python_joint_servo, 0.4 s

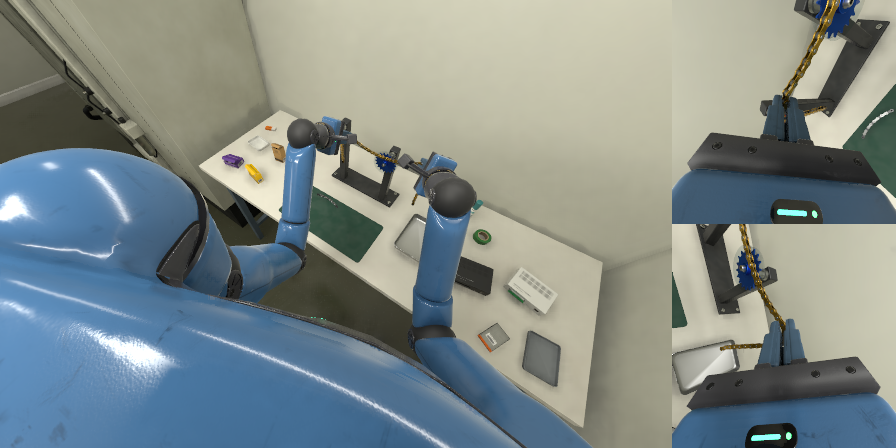R joints -28 22 122 -7 -83 109, 608 35 371, 82 31 -47, 52 -7 85, 8. L joints 16 22 118 21 -84 80, 655 295 337, 84 -14 -53, -54 -2 -84, 8. Torso joints 699. Camera 91 33 810, 46 25 -85, 47 -88 0
right.servo_j([-0.487, 0.391, 2.125, -0.114, -1.442, 1.900])
right.gripper.move(0.008)
left.servo_j([0.274, 0.378, 2.053, 0.367, -1.471, 1.400])
left.gripper.move(0.008)
torso.move(0.699)

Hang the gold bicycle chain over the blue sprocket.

right.servo_j([-0.423, 0.449, 2.016, -0.043, -1.440, 1.883])
right.gripper.move(0.000)
left.servo_j([0.239, 0.501, 1.938, 0.311, -1.515, 1.336])
left.gripper.move(0.000)
